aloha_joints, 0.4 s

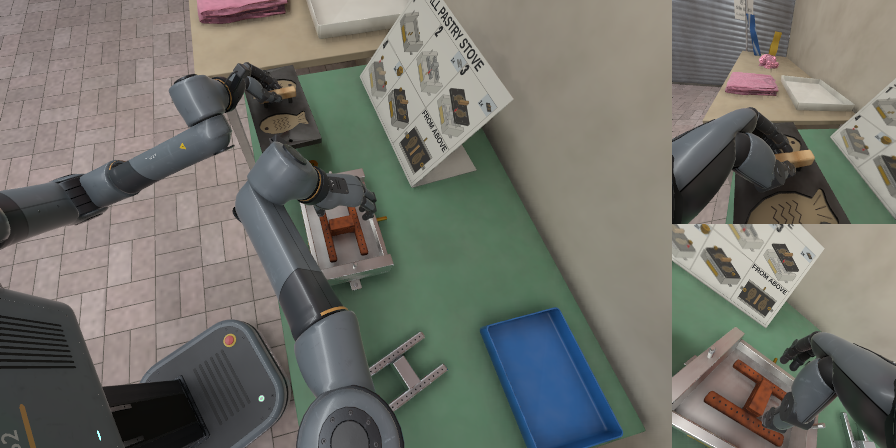R joints 84 27 -85 94 51 -88 110, 601 62 125, 0 0 -100, 93 -37 0, 71, tips 17 3 123, 28 90 125, 6 91 125, -17 91 121. L joints 11 36 -8 113 -3 -78 109, 633 371 173, 68 -21 -70, -29 -96 0, 11, tips 17 -34 123, 25 -61 125, 6 -62 125, -13 -54 121. Torso joints 626. Base. Camera 406 -178 723, 25 33 -91, 81 -58 1
[0.198, 0.620, -0.146, 1.975, -0.054, -1.362, 1.909, 0.11, 0.017, -0.034, 0.123, 0.025, -0.061, 0.125, 0.006, -0.062, 0.125, -0.013, -0.054, 0.121, 1.464, 0.470, -1.490, 1.639, 0.886, -1.542, 1.922, 0.74, 0.017, 0.003, 0.123, 0.028, 0.090, 0.125, 0.006, 0.091, 0.125, -0.017, 0.091, 0.121, 0.626, 0.000, 0.000, 0.000]

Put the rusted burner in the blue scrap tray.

[0.197, 0.621, -0.143, 1.985, -0.053, -1.370, 1.907, 0.00, 0.027, -0.078, 0.095, 0.023, -0.032, 0.110, 0.006, -0.043, 0.115, -0.013, -0.052, 0.119, 1.424, 0.457, -1.520, 1.622, 0.841, -1.512, 1.940, 0.79, 0.017, 0.001, 0.123, 0.028, 0.092, 0.125, 0.006, 0.093, 0.125, -0.017, 0.093, 0.121, 0.626, 0.000, 0.000, 0.000]
